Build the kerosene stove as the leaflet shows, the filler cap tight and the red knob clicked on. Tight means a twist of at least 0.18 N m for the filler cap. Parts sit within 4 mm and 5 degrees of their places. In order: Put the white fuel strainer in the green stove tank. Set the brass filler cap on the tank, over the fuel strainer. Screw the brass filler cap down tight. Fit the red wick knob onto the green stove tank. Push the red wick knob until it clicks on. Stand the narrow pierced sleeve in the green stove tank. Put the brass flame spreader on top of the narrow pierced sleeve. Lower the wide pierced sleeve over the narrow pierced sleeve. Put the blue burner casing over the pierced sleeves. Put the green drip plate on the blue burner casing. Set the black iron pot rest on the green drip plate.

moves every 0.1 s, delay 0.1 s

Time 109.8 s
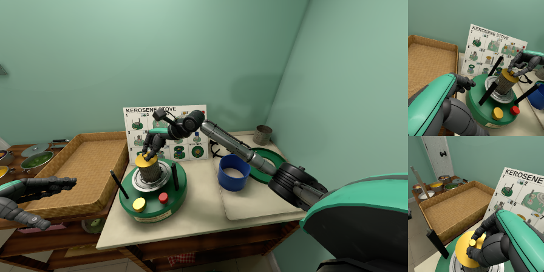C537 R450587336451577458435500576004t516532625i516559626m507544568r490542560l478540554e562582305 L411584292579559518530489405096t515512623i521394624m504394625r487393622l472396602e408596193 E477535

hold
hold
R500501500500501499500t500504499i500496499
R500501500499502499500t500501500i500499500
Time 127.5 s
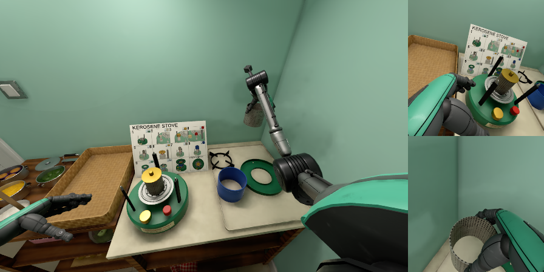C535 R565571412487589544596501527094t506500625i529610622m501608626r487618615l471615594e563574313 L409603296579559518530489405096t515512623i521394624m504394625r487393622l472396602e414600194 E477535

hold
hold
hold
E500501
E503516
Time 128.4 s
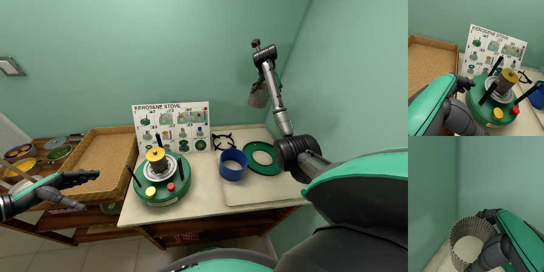C545 R570567412488589545597501524094t506500625i529610622m501608626r487618615l471615594e564571313 L411599300579559516527489404096t515512623i521394624m504394625r487393622l472396602e413596198 E478544

R500499500
hold
hold
hold
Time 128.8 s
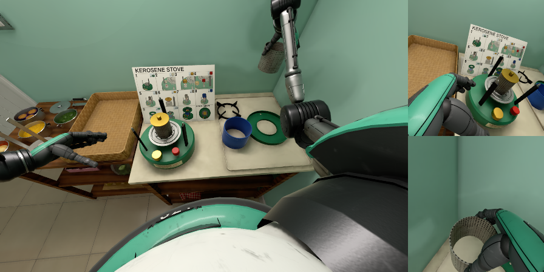C555 R576564412490589545598501521094t506500625i529610622m501608626r487618615l471615594e566568314 L413596305579559514525489404096t515512623i521394624m504394625r487393622l472396602e412593203 E480554

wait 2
R498499499500499500500
R490498494500498500500
R479498488500496500500
R467500482500490500500
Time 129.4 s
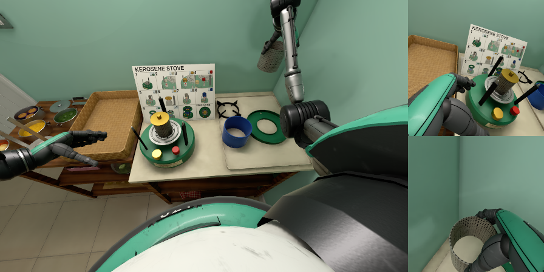C555 R571563410488589545597501524094t506500625i529610622m501608626r487618615l471615594e566570313 L413596305579559514525489404096t515512623i521394624m504394625r487393622l472396602e412593203 E480554

R458502478500484500500
R455503476500482500500
R454504475500482500500
R454505475500482500500e497515487
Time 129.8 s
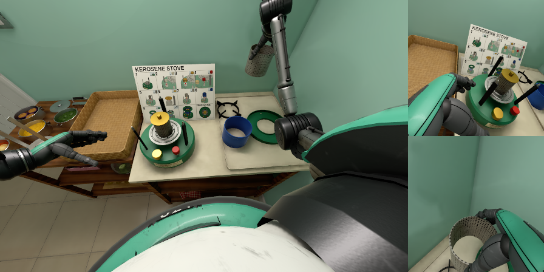C555 R553565401479589541589500546094t506500625i529610622m501608626r487618615l471615594e564578307 L413596306579559514524489404096t515512623i521394624m504394625r487393622l472396602e412593203 E480554

R453505475500482500500e497513488
R454504475500482500500
R454504475499482500500
R454503475499483500500
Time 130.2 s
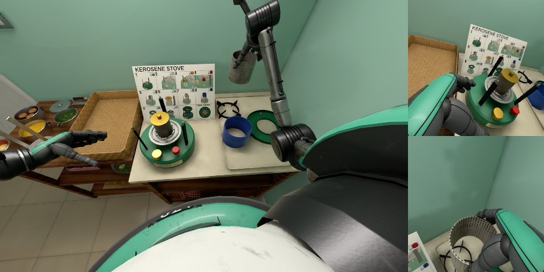C555 R534567390470589535575499567094t506500625i529610622m501608626r487618615l471615594e562583302 L413596306579559514524489404096t515512623i521394624m504394625r487393622l472396602e412593203 E480554

R453503475500484500500
R454503475500484501500
R454502475500484501500e491506495
R454502475499484500500
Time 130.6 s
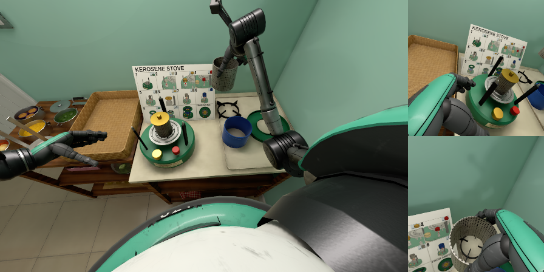C555 R514568380462589527558499582094t506500625i529610622m501608626r487618615l471615594e557587299 L413596305579559514525489404096t515512623i521394624m504394625r487393622l472396602e412593203 E480554

R454502475500485500500
R454501475500485500500
R454501474500486500500
R454500474500486500500
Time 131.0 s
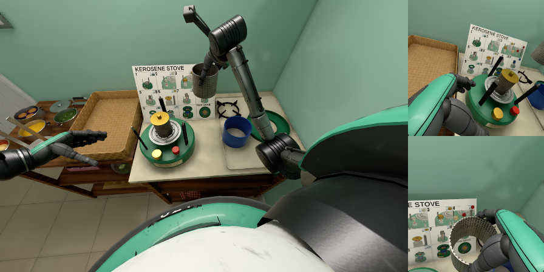C555 R495569369459589519539499592094t506500625i529610622m501608626r487618615l471615594e551588298 L413596305579559514525489404096t515512623i521394624m504394625r487393622l472396602e412593203 E480554

R454499474500486501500e486499500
R454499474500486501500e493494506
R454500474500487500500e493492509
R454501473500488500500e494490512
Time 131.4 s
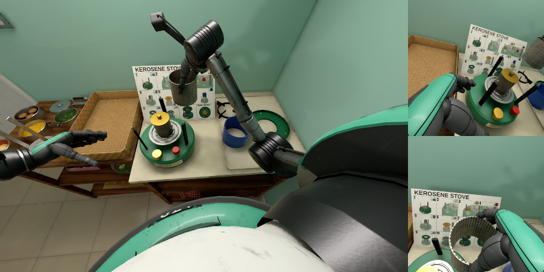C555 R478569359456589511523499597094t506500625i529610622m501608626r487618615l471615594e548588299 L413596306579559514525489404096t515512623i521394624m504394625r487393622l472396602e412593203 E480554

R455500474499488501500e494488513
R460501476499489501500e494489512
R467503480500491500500e492493507
R477505486500495500500e495495505
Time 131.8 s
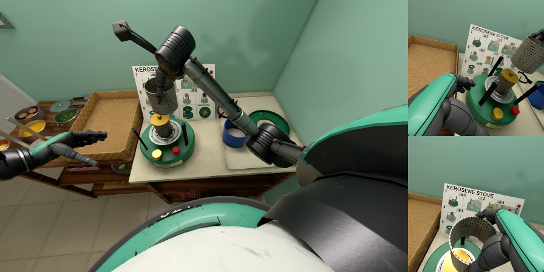C555 R459571347455589503506499600094t506500625i529610622m501608626r487618615l471615594e544583304 L413596306579559514525489404096t515512623i521394624m504394625r487393622l472396602e412593203 E480554

R485505491e500494506
R493505495500499501500e503496504
R498504498e503499501
hold
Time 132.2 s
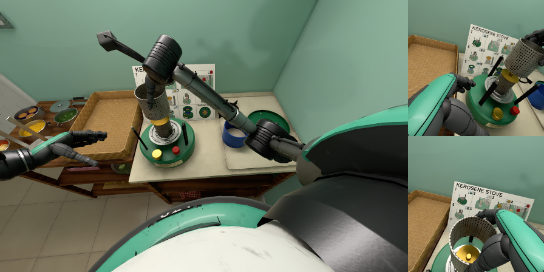C555 R455573345454589502504499600094t506500625i529610622m501608626r487618615l471615594e544581306 L413596306579559514525489404096t515512623i521394624m504394625r487393622l472396602e412593203 E480554

R500500500
hold
L500500500
R500500500
R501504499500500499500
R501510498500501498500
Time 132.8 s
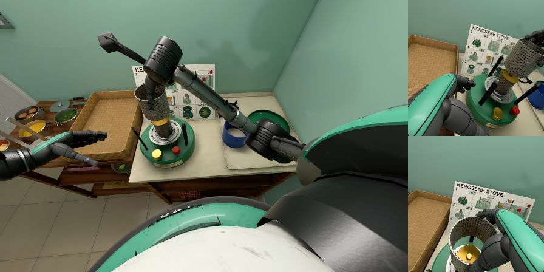C555 R455573345454589502504499600094t506500625i529610622m501608626r487618615l471615594e544581305 L413596306579559514525489404096t515512623i521394624m504394625r487393622l472396602e412593203 E480554

R501520498
R500529499
R500535499
R500535500
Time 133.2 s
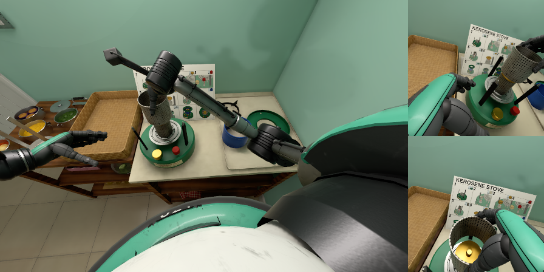C555 R455583344456590503504499600094t506500625i529610622m501608626r487618615l471615594e548585301 L413596306579559514525489404096t515512623i521394624m504394625r487393622l472396602e412593203 E480554

R501534500
R501533500
R500529499e510506493
R500524500
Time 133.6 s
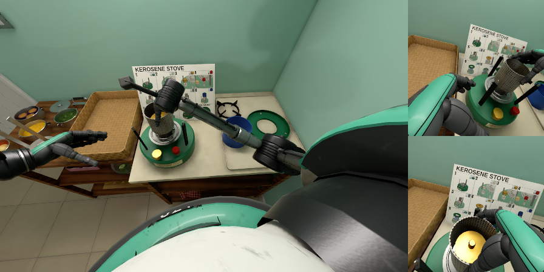C555 R455597344456590503504499600094t506500625i529610622m501608626r487618615l471615594e552589297 L413596306579559514525489404096t515512623i521394624m504394625r487393622l472396602e412593203 E480554

R500517500
R500511500
R501507500
R501505500
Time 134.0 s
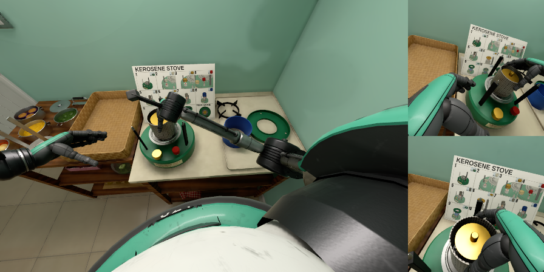C555 R455604344456590503504499600094t506500625i529610622m501608626r487618615l471615594e554590296 L413596306579559514525489404096t515512623i521394624m504394625r487393622l472396602e412593203 E480554

hold
R500501500
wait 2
R500500500499501500500t500507501i499495502m500496501
Rt499500500i500499500m500500501
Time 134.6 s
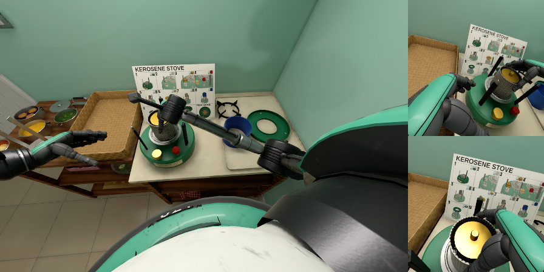C555 R455605344456590503504499600094t506500625i529610622m501608626r487618615l471615594e554590295 L413596306579559514525489404096t515512623i521394624m504394625r487393622l472396602e412593203 E480554

Rt500499499i500501499m500501499r500501499l500501499
R500500500501499500500t500499499i500502499m500502499r500502498l500502498
R500499500500500500500t501499499i500503499m500502498r500503498l500503497
R500497500t500497498i500503498m500503498r500504498l500503497
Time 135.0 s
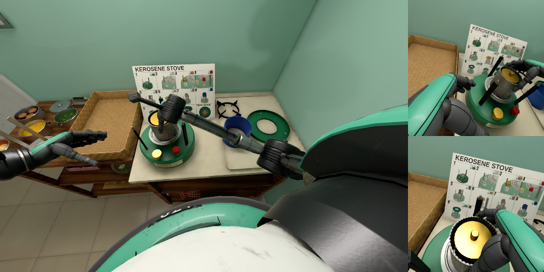C555 R455605344456590503505499600096t506498624i529612621m501609625r487619614l471616593e554590295 L413596306579559514525489404096t515512623i521394624m504394625r487393622l472396602e412593203 E480554

R500490500t504488496i497505497m501507495r500506496l499505495
R500482499501499500500t506485496i495503498m502506496r500504497l500502498
R500476500t507486496i494501499m502504497r500501499l501500500
R500477500500499500500t505491497m502501499r500498502l501497503
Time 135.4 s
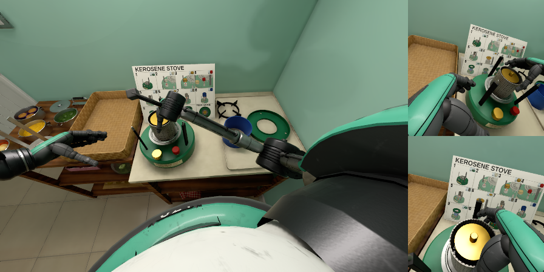C555 R455600344456590503505499600096t511485620i525617618m502616620r487625610l471620589e552589297 L413596306579559514525489404096t515512623i521394624m504394625r487393622l472396602e412593203 E480554

R500485500t503495498i497499500r500496503l501497503
Rr500495503l501496504
Rt501499499i499500500r500495503l500496503
Rr500496503l500497503
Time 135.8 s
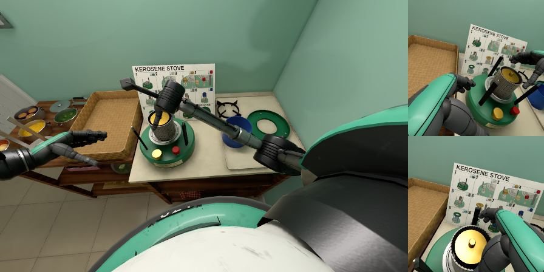C555 R455595344456590502504500600096t515478618i521615618m504616620r487620613l472616593e551588298 L413596306579559514525489404096t515512623i521394624m504394625r487393622l472396602e412593203 E480554

Rt501499500
Rt502500501i500499501r500497502
Rt502503503i501496504m501497502r500481503l500491506
Rt499507504i502492505m502494503r501440491l502463512
